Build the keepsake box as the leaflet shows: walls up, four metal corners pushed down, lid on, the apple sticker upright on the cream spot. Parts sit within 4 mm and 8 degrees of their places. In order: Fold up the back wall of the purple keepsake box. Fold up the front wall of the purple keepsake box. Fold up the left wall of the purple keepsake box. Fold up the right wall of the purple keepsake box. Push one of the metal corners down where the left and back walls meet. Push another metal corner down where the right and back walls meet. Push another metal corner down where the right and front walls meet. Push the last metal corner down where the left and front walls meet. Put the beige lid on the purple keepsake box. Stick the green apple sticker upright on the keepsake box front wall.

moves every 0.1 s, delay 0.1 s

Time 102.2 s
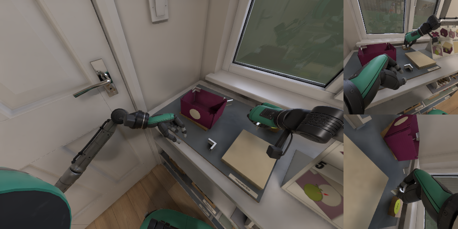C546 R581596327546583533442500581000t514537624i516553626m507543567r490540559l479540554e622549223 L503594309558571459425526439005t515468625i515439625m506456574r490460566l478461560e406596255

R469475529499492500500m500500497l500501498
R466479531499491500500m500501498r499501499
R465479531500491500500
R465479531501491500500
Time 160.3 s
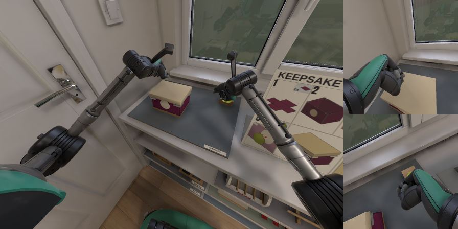C546 R549590373452567556587531538000t521544580i518548625m506543574r490540566l478539559e578581261 L491569377540585534517530406000t521456580i518453624m506457575r490460566l478461560e413574293

R523503506491518506500e501482513
R523503506491517506500e496484513
R522503506491517506500e492485514
R523502506492517507500
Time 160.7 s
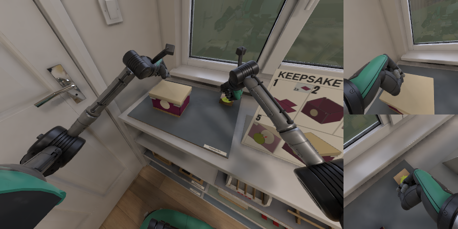C546 R559592375460570559590542511000t521544580i518548625m506543574r490540566l478539559e578574266 L492569376541585534515531406000t521456580i518453624m506457575r490460566l478461560e413574293

R523503506491517507500
R523504506491517506500
R522504507491517506500
R522506506491517506500
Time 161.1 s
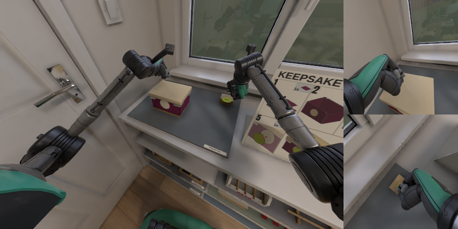C546 R569593378467574559585550485000t521544580i518548625m506543574r490540566l478539559e574567272 L492568376541585534515531406000t521456580i518453624m506457575r490460566l478461560e413574293

R519507506492516506500
R515508505494514505500
R509506502496509503500
hold
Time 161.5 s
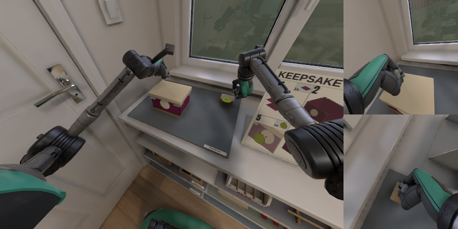C546 R576597380474578557575554461000t521544580i518548625m506543574r490540566l478539559e568555278 L492569376541585534515531406000t521456580i518453624m506457575r490460566l478461560e413574293

hold
hold
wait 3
R501500499
hold
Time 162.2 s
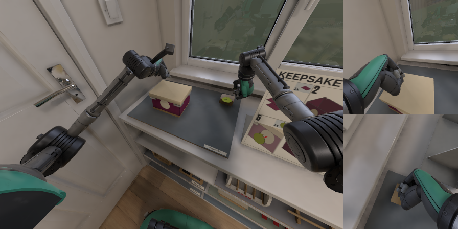C546 R578597380475578557573554458000t521544580i518548625m506543574r490540566l478539559e567552279 L492569376541585534515531406000t521456580i518453624m506457575r490460566l478461560e413574293

hold
R500499500
hold
hold
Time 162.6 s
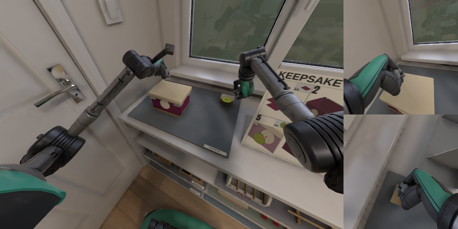C546 R578597380475578557573554458000t521544580i518548625m506543574r490540566l478539559e567552279 L492569376541585534515531406000t521456580i518453624m506457575r490460566l478461560e413574293

Lt500499505i499493502
Lt498504523i497476504
Lt496525540i497460503
Lt495548536i499453498l501500500
Lt496550519i500463496
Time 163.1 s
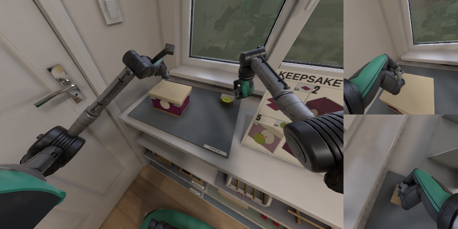C546 R578597380475578557573554458000t521544580i518548625m506543574r490540566l478539559e567552279 L492569376541585534515531406002t519461605i515432629m506457575r490460566l478461560e413574293

Lt498531503i500478495
Lt500513499i500489497
Lt500505499
hold
